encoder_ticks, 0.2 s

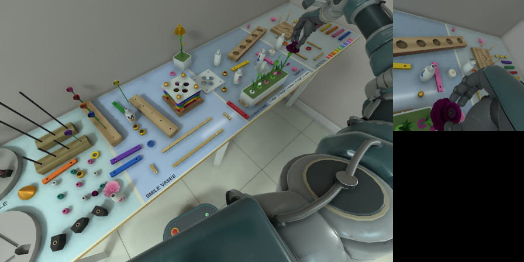R joints 68 80 -60 55 82 -57 2, 520 -692 220, 2 2 -100, 89 -46 1, 29, tips 14 21 125, 24 64 126, 6 65 126, -10 42 59, -22 40 53. Torso joints 714. Base. Head -26 60. Camera 112 -36 618, 45 -21 -87, -43 -90 0
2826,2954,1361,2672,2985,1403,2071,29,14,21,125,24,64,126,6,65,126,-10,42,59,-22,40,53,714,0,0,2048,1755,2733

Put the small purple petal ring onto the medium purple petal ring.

2820,2955,1360,2673,2988,1408,2072,14,15,24,125,24,62,126,6,64,126,-10,42,59,-21,40,53,714,0,0,2048,1754,2733
